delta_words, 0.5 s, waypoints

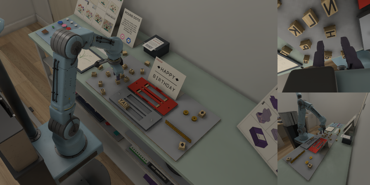R -126 1020 1065, 0 100 0, 42 0 -91, 34. Camera 1087, 0 74 67, 100 0 0

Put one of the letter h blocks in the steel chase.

R right 2 down 17 near 1 tipaway 1 ccw 2
